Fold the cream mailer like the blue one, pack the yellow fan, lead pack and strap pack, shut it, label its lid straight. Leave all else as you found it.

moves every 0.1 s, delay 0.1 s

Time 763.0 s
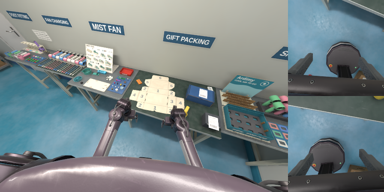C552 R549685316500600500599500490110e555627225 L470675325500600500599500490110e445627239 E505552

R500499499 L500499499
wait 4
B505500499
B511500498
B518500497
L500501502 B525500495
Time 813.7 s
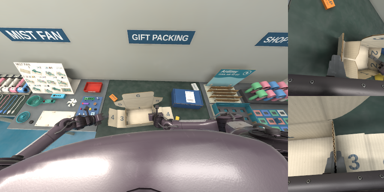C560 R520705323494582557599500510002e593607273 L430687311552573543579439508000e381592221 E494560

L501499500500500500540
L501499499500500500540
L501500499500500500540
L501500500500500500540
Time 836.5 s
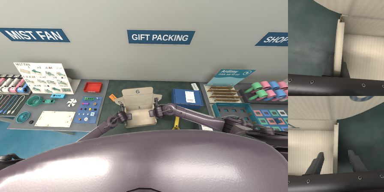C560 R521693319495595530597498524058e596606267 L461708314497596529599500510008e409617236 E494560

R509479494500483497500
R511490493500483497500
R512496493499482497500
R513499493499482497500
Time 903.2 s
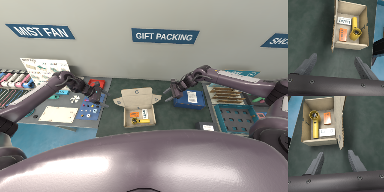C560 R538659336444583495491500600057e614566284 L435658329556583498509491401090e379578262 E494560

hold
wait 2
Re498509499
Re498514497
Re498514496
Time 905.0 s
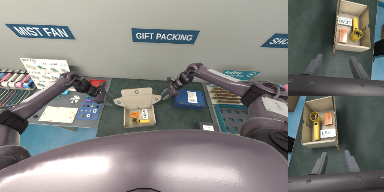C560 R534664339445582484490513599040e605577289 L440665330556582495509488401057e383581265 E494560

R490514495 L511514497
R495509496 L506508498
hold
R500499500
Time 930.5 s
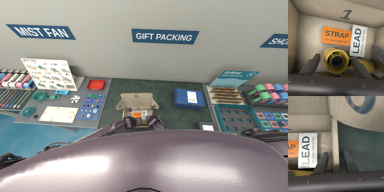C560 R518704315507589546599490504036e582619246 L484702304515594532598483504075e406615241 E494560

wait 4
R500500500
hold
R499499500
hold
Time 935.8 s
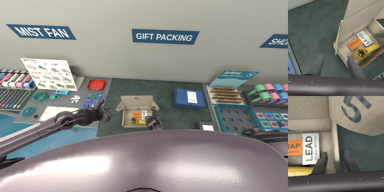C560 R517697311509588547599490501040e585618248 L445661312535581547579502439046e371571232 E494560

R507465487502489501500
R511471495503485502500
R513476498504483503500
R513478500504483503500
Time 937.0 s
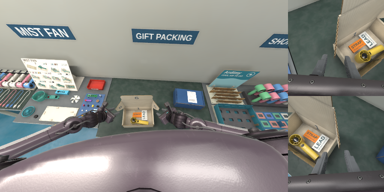C560 R527666311467580551579493562040e620584250 L448669315534578552579506440040e373580233 E494560

R492516513
R493513508
R497506502
hold
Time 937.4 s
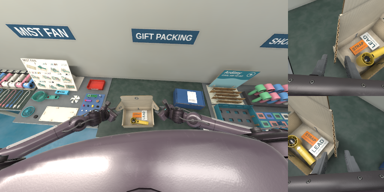C560 R525672318463579549575494566040e617590252 L450672316534578552579506440040e375583234 E494560

hold
hold
hold
hold
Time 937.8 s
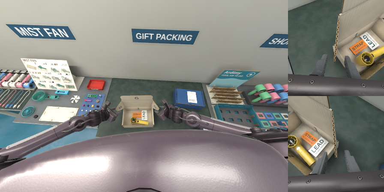C560 R525672318463579549575494566040e617590252 L450672317534578552580506440040e375583234 E494560

L499499499
hold
hold
hold
R500500499501500500460 L500499500500500500460
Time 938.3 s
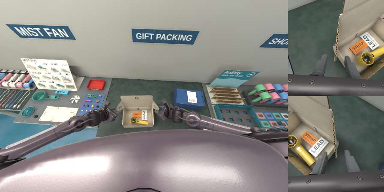C560 R525672318463579549575494566040e617590252 L450672317534578552580506440040e375583234 E494560

hold
L500500499
hold
hold
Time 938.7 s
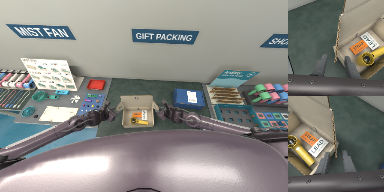C560 R525672318463579550575493566021e617590252 L449672317534578552580506440033e375583234 E494560

hold
hold
hold
R500499499500500500500 L500499499
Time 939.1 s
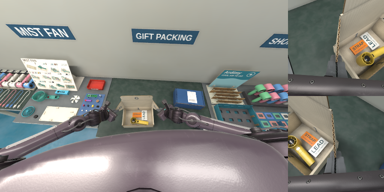C560 R525672318463579550575493566002e617590252 L449672317534578552580506440002e375583234 E494560

hold
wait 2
R499499498500502500500 L501499499501498500500
R498500497501506500500 L503500497501495500500
R496501496501510501500 L506500496501491500500
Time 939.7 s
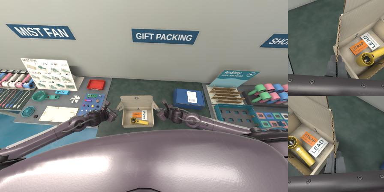C560 R524672318464578551577494564002e617590251 L450672316533578553581506442002e375583234 E494560

R494501496502514502500e490515495 L508500494502487499500
R493501496502516502500 L509501493503485498500
R493502496503515502500 L509502494503485498500
R493503496504514503500 L510502495504484498500e514521495
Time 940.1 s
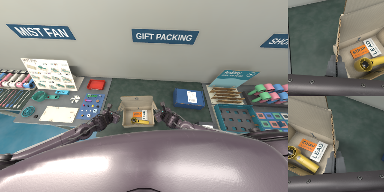C560 R522673317474576560589495545002e612596249 L453673315522576561592505460002e377588231 E494560

R493503497505514503500 L511503495505484497500e517523495
R494503497505514503500 L511503494506485497500
R494503497505513503500 L511503494506485497500
R494504496506512504500 L510504494507485497500
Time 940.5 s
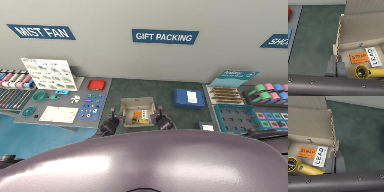C560 R519675315486571569597496524002e603607245 L457674312508571570599504484002e385598228 E494560

R495505496508511504500 L510505494509486497500
R496507496510510504500 L510507494511487497500
R497508496511509504500 L509508494512488497500
R499509496513506504500 L507509494514491498500
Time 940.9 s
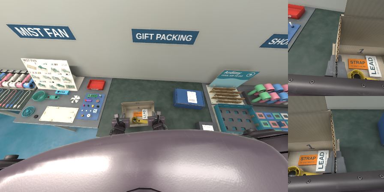C560 R517677314494560579600500508002e592614240 L461677310495560580600500506002e398610225 E494560

R501511497515503503500 L505511493515495500500
R502512497516500502500 L503512494516498502500
R503513497516498500500 L501513494516500503500e522511500
R503511496515497499500 L500511495514502504500e519509502
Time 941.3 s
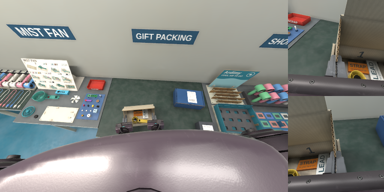C560 R517682313494540591600502506002e584618237 L463682308490540591599498512002e410617222 E494560

R503509497512497499500 L500508496511502504500e517507499
R502505498507498499500 L500506497507501502500e513504496
R501502498503499499500 L500502498503501501500
L500500499
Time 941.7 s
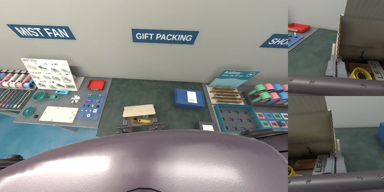C560 R518686312490526596600500510002e580620236 L462685307491526596600500509002e417619221 E494560

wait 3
R500499499500500500540
R500499499500500500540
R500500499500500500540
R500500499500500500540
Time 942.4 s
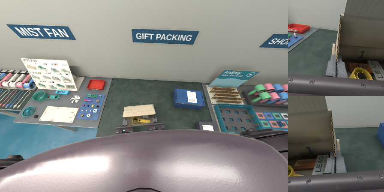C560 R518686312491526596600500510002e579620236 L462686307491526596600500509002e417619221 E494560

R500499499500500500540
R500499499500500500540
R500500499500500500540
R500500499500500500540
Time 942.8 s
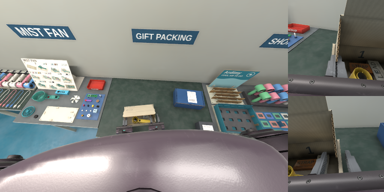C560 R518686312490526596600500510043e579620236 L462686307491526596600500509002e417619221 E494560

R501499499500500500534
hold
hold
hold
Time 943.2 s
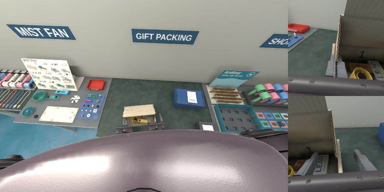C560 R518686312490526596600500510084e579620236 L462686307491526596600500509002e417619221 E494560

R500499497
R501497489
R502494479e503497483
R503493474e503495476
R505493475e505493476
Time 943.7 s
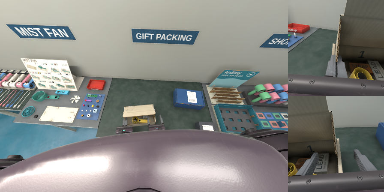C560 R519685308490527596599500510084e580619232 L462686307491526596600500509002e417619221 E494560

R514492484499499498500e516489481
R524491495496497496500e531483490
R530486502494493494500
R529480505493490492500
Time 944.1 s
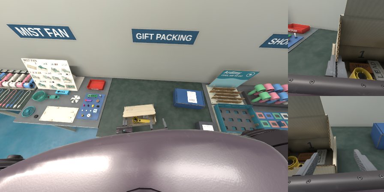C560 R525681301489530595599497512084e588614225 L462686307491526596600501509002e417619222 E494560

R517476508492488491500
R505473511492487491500
R500472513493487490500
R499472512494486490500
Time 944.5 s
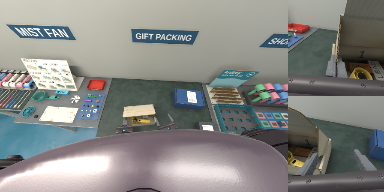C560 R532671305478543588594487530084e607601232 L462686307491526596600500509002e416619221 E494560

R499472512494486491500
R499472512493486491500
R499472512493486491500
R498472512493486491500
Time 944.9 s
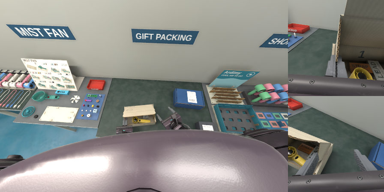C560 R532658311467557575581477553084e622581245 L462686307491526596600500509002e417619221 E494560

R497473512493486491500
R494475510493486491500
R482482506493486490500
R469490502494486490500
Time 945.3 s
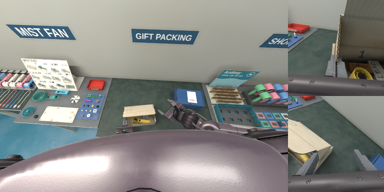C560 R531647316462568562567474570084e626569251 L462686307491526596600500509002e416619221 E494560

R459496499494486490500
R454499497494486490500e468554532
R451500497494486490500e455554544
R454501496494485490500e445548547
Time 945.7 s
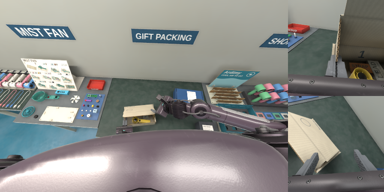C560 R515645317461579548547472584084e617585260 L462685307491526596600501509002e416619221 E494560

R464505491497484490500e453533535
R476510485499484490500e468519522
R487518480497484492500
R493525480494484493500
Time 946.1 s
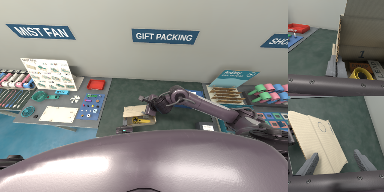C560 R499647314464586536522471593084e599600275 L462686306491526596600501509002e417619220 E494560

R496532485491485494500
R495536491490485495500
R496538499489488496500
R497537506487492497500
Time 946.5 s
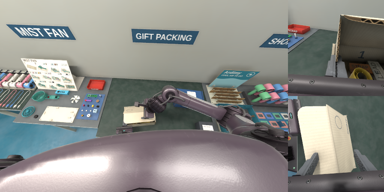C560 R496659309466592517498481598084e592603279 L462686307491525596600501509002e417620221 E494560

R498533510484496498500
R499528511483499498500e476498520
R500521511483500498500e478492524
R501515510485500499500e479490523
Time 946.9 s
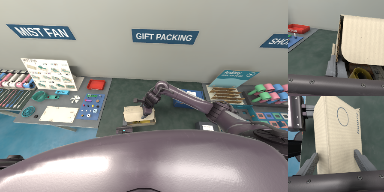C560 R494672313468595492490505599084e583604286 L462686307491525596600500509002e417620221 E494560

R501509506491501499500e487493514
hold
hold
hold
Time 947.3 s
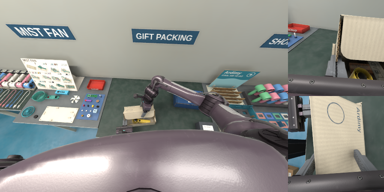C560 R494676315470593477490521597084e577601292 L462686306491526596600500509002e417619220 E494560

hold
hold
L501499499501500500510
hold
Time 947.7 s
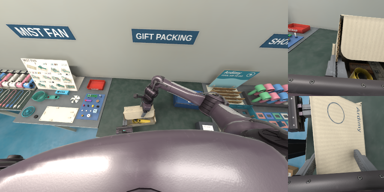C560 R494676315470593478490520597084e577601293 L462686306491526596600501509002e417619221 E494560

hold
hold
hold
L500498493
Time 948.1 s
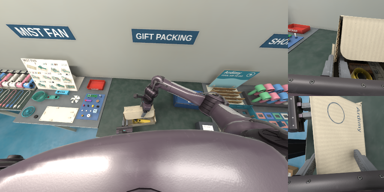C560 R494676315470593478490520597084e577601293 L462686306491526596600501509012e417620221 E494560

L501495483e499497484
L502494475e500495476
L503493473500500500500e501494476
L500494481499502500500e494492481
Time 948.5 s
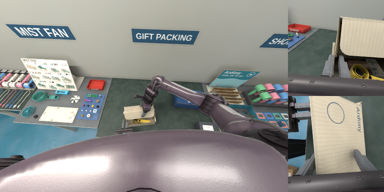C560 R494676315470593478490520597084e577601292 L463684300491526596600500509012e417618214 E494560

L496498492498506500500e484490487
L492500499497511500500e471486496
L489500501495515500500
L488499502494517501500
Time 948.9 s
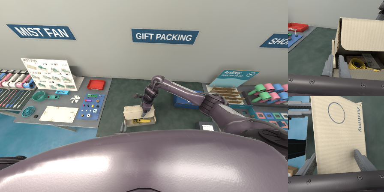C560 R494676316470593478491520598084e576601293 L461683296500529596600501500012e410614209 E494560

L489500502494517501500
L492503510496513500500
L498507524498507500500
L502510527
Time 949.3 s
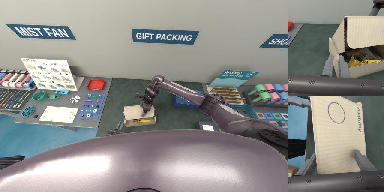C560 R495676316470593478491520598084e577601293 L457683298521537591597501477012e395605215 E494560

L502512519
L502509508
L501503502
hold
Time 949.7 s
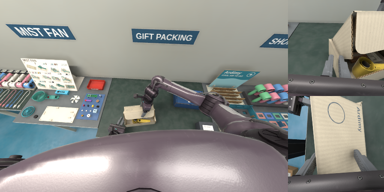C560 R494676315470593478491520598084e577601292 L457688306523537590597501475012e397608218 E494560

hold
R501506496505500501500
R502510494511500502500
R502513492513500502500
